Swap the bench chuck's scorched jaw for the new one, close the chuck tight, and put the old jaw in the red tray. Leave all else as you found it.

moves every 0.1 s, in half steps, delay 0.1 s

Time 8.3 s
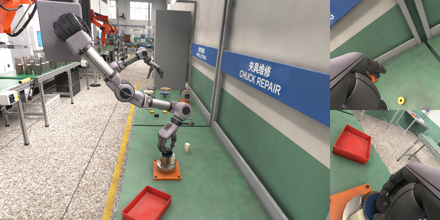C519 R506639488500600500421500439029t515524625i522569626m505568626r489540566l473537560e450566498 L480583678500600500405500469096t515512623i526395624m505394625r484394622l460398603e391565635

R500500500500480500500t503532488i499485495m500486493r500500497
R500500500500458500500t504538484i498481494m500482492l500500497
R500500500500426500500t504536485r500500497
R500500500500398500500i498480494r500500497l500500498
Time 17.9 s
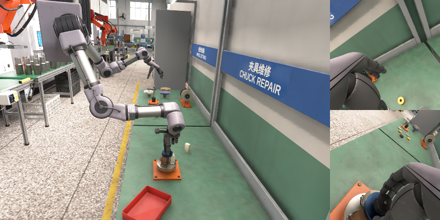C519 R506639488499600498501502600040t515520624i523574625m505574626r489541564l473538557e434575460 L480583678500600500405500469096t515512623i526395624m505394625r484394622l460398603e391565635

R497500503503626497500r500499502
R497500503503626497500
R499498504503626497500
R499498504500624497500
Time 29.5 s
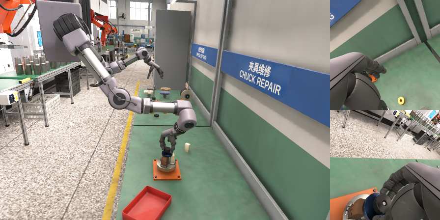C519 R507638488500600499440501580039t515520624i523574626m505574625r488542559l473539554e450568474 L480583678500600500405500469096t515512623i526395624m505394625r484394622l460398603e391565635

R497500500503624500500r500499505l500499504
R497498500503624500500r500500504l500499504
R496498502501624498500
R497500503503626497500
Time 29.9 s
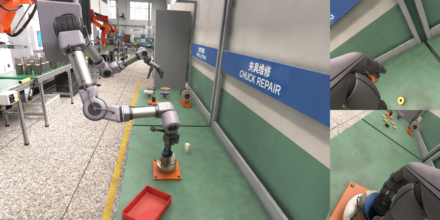C519 R506638488499600499524502597040t515520624i523574626m505574626r489540565l473538559e428576457 L480583678500600500405500469096t515512623i526395624m505394625r484394622l460398603e391565635

R499500504503624497500
R500498503501626498500
R500498503500624497500
R500500503500624497500
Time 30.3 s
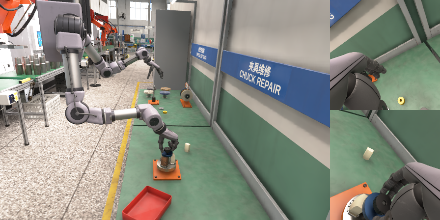C519 R506638488498600500590502543040t515520624i523574626m505574626r489540566l473538559e408582461 L480583678500600500405500469096t515512623i526395624m505394625r484394622l460398603e391565635

R499500504498624499500
R499500504498626499500
R502500504496624499500
R503500503497624500500
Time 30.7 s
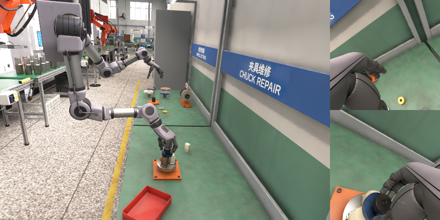C519 R505638488499600501591501458040t515520624i523574626m505574626r489540566l473538559e402585482 L480583678500600500405500469096t515512623i526395624m505394625r484394622l460398603e391565635

R503498503497626500500
R503498503497626500500
R502498501497626500500
R503498500497624500500i500498500m500499500
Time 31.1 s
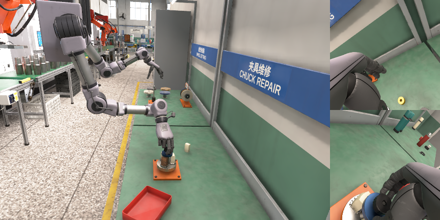C519 R506638489500600501524501403040t515520624i523574626m505574626r489540566l473538559e417582496 L480583678500600500405500469096t515512623i526395624m505394625r484394622l460398603e391565635

R501498498499624502500t500501500
R503496500500624503500t500507499i500496499m500496499r500500499l500500499
R501496498500608503500t500502500i500498500m500498500r500500501l500500501
R500496500499582504500t500504500i500495500m500495500l500500501
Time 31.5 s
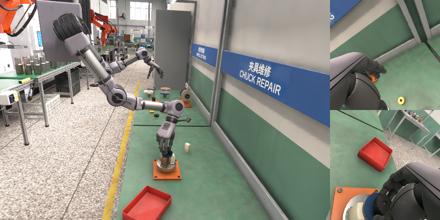C519 R506638489501600501441501419034t515523624i523571625m505572625r489540565l473538559e440572500 L480583678500600500405500469096t515512623i526395624m505394625r484394622l460398603e391565635

R497498500500550503500t500503500m500496500r500500501
R500498500500522503500t500503500i500495500m500495500
Rt500501500i500498500m500499500l500500499
R500500500500500500500t501510498i500495499m500496499r500500498l500500498
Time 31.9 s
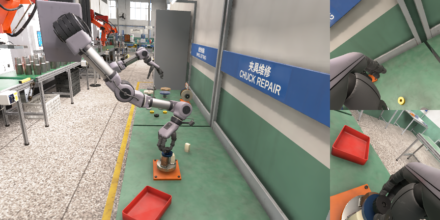C519 R506638488499600500419500441030t514524624i522568626m505568625r489540566l473538560e450566498 L480583678500600500405500469096t515512623i526395624m505394625r484394622l460398603e391565635

Rt502518495i499491497m500493497r500500497l500500497
Rt503521494i499489497m500491496r500500497
Rr500500497l500500498
R500498500500482500500t503517496m500493498r500500497l500500498
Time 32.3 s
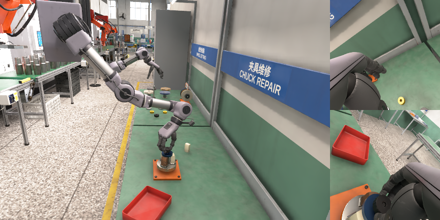C519 R506638488500600500420500440027t514526624i522568625m505567625r489540563l473538557e450566498 L480583678500600500405500469096t515512623i526395624m505394625r484394622l460398603e391565635

R500498500500458500500t502514497i499491498m500494499r500500497l500500498
R499500502500424500500m500494498r500500497l500500498
R500500500500398500500t501515496r500501497l500500498
R499500502500380500500t501517495i499490497m500493497r500501497l500501498
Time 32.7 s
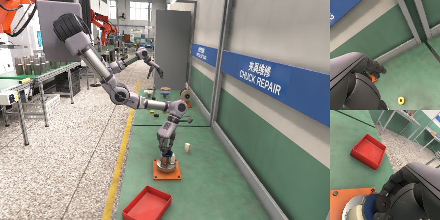C519 R506638489500600500448500415027t515526624i522568626m505567625r489540560l473538555e444570500 L480583678500600500405500469096t515512623i526395624m505394625r484394622l460398603e391565635

R499500502501376498500t501519495i499489497m500492497l500501498
R499500502500376497500t501520494i499487497m500491497r500501498l500501498
R497498500500376497500l500501498
R497498500501376498500r500501499
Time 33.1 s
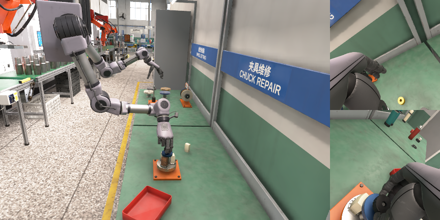C519 R506638489499600500532500405027t515526624i522568626m505567625r488542557l473539552e421581498 L480583678500600500405500469096t515512623i526395624m505394625r484394622l460398603e391565635

R498498499501374498500i499487496r500501499l500501499
R498498499501376498500
R498498499501376498500
R498498499501376498500
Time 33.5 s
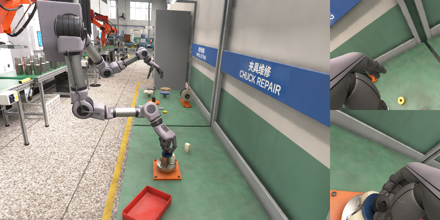C519 R506638488499600499594501466027t516526624i522569626m505567625r488543555l472540551e404585486 L480583678500600500405500469096t515512623i526395624m505394625r484394622l460398603e391565635

R498498499503378500500
R500498500503376500500
R498496499503376500500
R498496499503376503500
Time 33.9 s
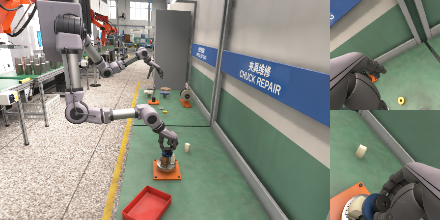C519 R506638488500600498586501551026t515527624i522569626m505567625r488543555l472540551e405583465 L480583678500600500405500469096t515512623i526395624m505394625r484394622l460398603e391565635

R501496498503376503500
R501496498503376503500
R501496498503374503500
R501496498502374504500
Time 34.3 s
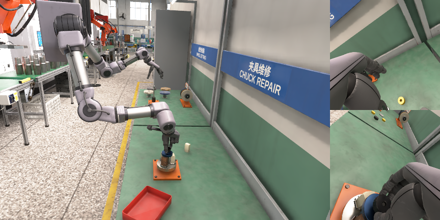C519 R506638488501600499515501599027t515527624i522568625m505567625r488543555l472540551e423577455 L480583678500600500405500469096t515512623i526395624m505394625r484394622l460398603e391565635

R500494500500376503500
R500496500500374503500
R500496500500378503500
R500494500500394503500
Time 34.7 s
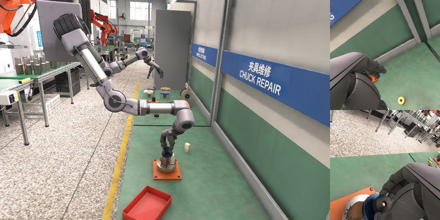C519 R506638488501600500433501574026t514527624i522568625m505567625r488543555l472540551e446571470 L480583678500600500405500469096t515512623i526395624m505394625r484394622l460398603e391565635

R499494502497416503500
R499498502497450503500
R499498502499478502500
hold
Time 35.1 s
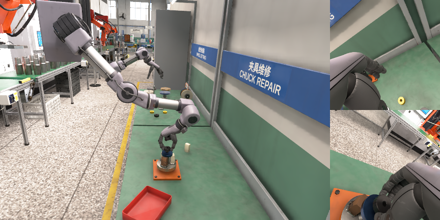C519 R506637488500600501405500532026t514526624i522568625m505567625r488543555l472540551e456563484 L480583678500600500405500469096t515512623i526395624m505394625r484394622l460398603e391565635

hold
R500496500499514502500
R500492500499530502500
R501486498500550500500
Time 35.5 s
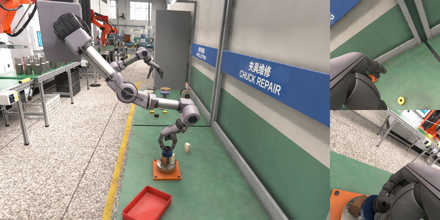C519 R506636488500600500407500537026t514526624i522568625m505567625r488543555l472540551e456564484 L480583678500600500405500469096t515512623i526395624m505394625r484394622l460398603e391565635

R500482500500564500500
R500476497500572500500
R499472492501574498500
R494474458503566500500
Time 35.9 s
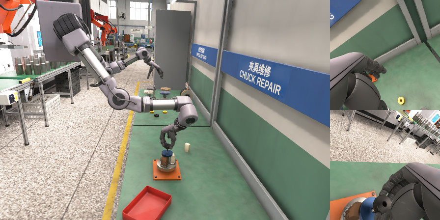C519 R506632488500600499433501574026t514526624i522568625m505567625r488543555l472540551e449569473 L480583678500600500405500469096t515512623i526395624m505394625r484394622l460398603e391565635

R490488423503554500500
R489520406502550501500
R491552413500548500500
R490578426500548500500
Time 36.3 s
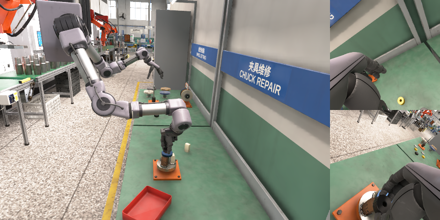C519 R504633473499600500467500594026t514526624i522568625m505567625r488543555l472540551e439570453 L480583678500600500405500469096t515512623i526395624m505394625r484394622l460398603e391565635

R493590438501546498500t504520494m500490496
R495596445501544498500
R495596451500542497500
R495588456498538499500
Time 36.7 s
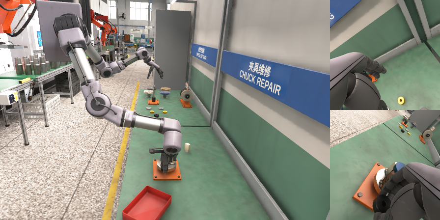C519 R503651461499600501498499600026t516526624i522568625m505567625r488543555l472540551e435569447 L480583678500600500405500469096t515512623i526395624m505394625r484394622l460398603e391565635

R496576465498530499500
R501556480498518499500
R501534493498508499500t501515496i499490498m500493498
R500516500t500505499i500497499m500498499
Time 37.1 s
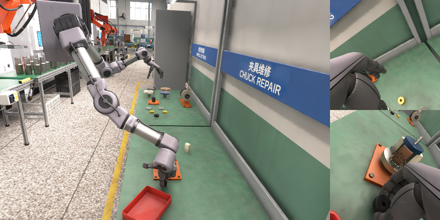C519 R502665455500600500517500599026t516526624i522568625m505567625r488543555l472540551e442567451 L480583678500600500405500469096t515512623i526395624m505394625r484394622l460398603e391565635

Rt500499500i500501500m500501500
hold
R502500501500502500500i500501500m500501500
Rt500499500i500501500m500501500
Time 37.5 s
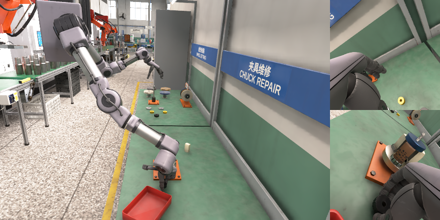C519 R502666455500600500517500598030t516524624i523570626m505568625r488543555l472540551e444566453 L480583678500600500405500469096t515512623i526395624m505394625r484394622l460398603e391565635

Rt500497500i500503500m500503500
Ri500503500m500503500
Rm500503500r500499502l500499501
R500498500m500502500r500499505l500499504
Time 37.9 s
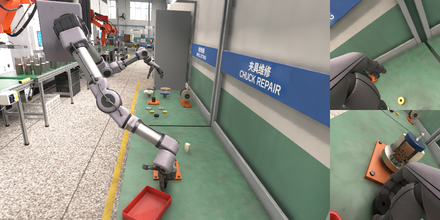C519 R502666455500600500518500598036t516521624i523573626m505571625r488543555l472540551e444567452 L480583678500600500405500469096t515512623i526395624m505394625r484394622l460398603e391565635

R500482500t500496500i500504500m500505500r500497506l500499504
R500460500500502500500t499492500i501507500m500508500r500498506l500499505
R499438502500512500500t499490500i501509500m500510500r500499505l500499504
R501422508500522500500t500489500i501510500m500511500r500500504l500499504
